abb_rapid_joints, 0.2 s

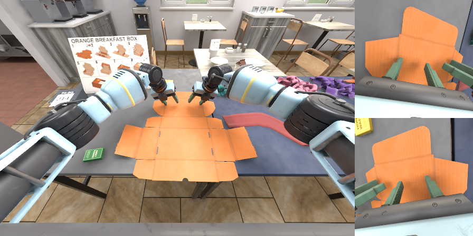R joints 113 19 -86 57 -91 63 -147, 711 -98 34, 26 34 -90, 10 -94 -32, 57. L joints 106 9 -69 51 73 -71 35, 708 35 34, 25 -34 -91, -10 -94 33, 57. Torso joints 355. Base. Head 0 48. Camera 211 0 454, 67 0 -74, 0 -100 0
T_ROB_R: MoveAbsJ [112.6,19.0,-85.8,56.8,-90.6,62.6,-147.0], vmax, fine, tool0;
T_ROB_R: g_MoveTo 57.5;
T_ROB_L: MoveAbsJ [105.5,8.8,-68.5,51.2,73.0,-70.5,34.6], vmax, fine, tool0;
T_ROB_L: g_MoveTo 57.4;
Set_torso [355.1];
Set_base [0.0,0.0,0.0];
Set_head [0.1,48.0];

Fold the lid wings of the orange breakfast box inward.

T_ROB_R: MoveAbsJ [115.0,21.2,-88.3,58.5,-93.3,66.1,-144.1], vmax, fine, tool0;
T_ROB_R: g_MoveTo 62.0;
T_ROB_L: MoveAbsJ [107.3,11.1,-70.2,53.0,70.3,-74.6,36.7], vmax, fine, tool0;
T_ROB_L: g_MoveTo 62.4;
Set_head [0.2,47.9];
